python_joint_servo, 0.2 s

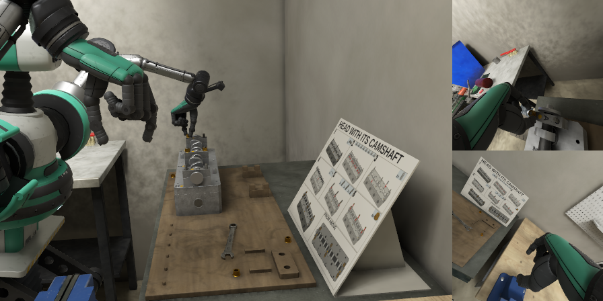R joints 108 86 -42 120 -81 108 -146, 348 -347 1215, 0 0 -100, 100 1 0, 30, tips 15 16 125, 15 78 126, 6 44 74, -10 40 66, -22 39 59. L joints -11 129 0 91 99 -97 133, 400 564 1015, -3 4 -100, 63 -77 -5, 5, tips 15 -32 125, 15 -61 126, 6 -43 75, -10 -40 66, -21 -39 60. Torso joints 217. Base. Camera 461 -944 1341, 5 97 -26, 100 -6 -5
right.servo_j([1.890, 1.509, -0.739, 2.091, -1.416, 1.885, -2.555])
right.gripper.move(0.030)
right.move_thumb(0.015, 0.016, 0.125)
right.move_index(0.015, 0.078, 0.126)
right.move_middle(0.006, 0.044, 0.074)
right.move_ring(-0.010, 0.040, 0.066)
right.move_little(-0.022, 0.039, 0.059)
left.servo_j([-0.184, 2.260, 0.003, 1.584, 1.732, -1.697, 2.329])
left.gripper.move(0.005)
left.move_thumb(0.015, -0.032, 0.125)
left.move_index(0.015, -0.061, 0.126)
left.move_middle(0.006, -0.043, 0.075)
left.move_ring(-0.010, -0.040, 0.066)
left.move_little(-0.021, -0.039, 0.060)
torso.move(0.217)
base.move(0.000, 0.000, 0.000)

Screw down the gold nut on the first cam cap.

right.servo_j([1.890, 1.509, -0.739, 2.091, -1.416, 1.886, -2.555])
right.move_little(-0.021, 0.039, 0.060)
left.servo_j([-0.189, 2.255, 0.007, 1.582, 1.737, -1.695, 2.328])
left.gripper.move(0.004)
left.move_thumb(0.015, -0.031, 0.124)
left.move_index(0.016, -0.057, 0.126)
left.move_ring(-0.010, -0.040, 0.065)
left.move_little(-0.021, -0.039, 0.059)
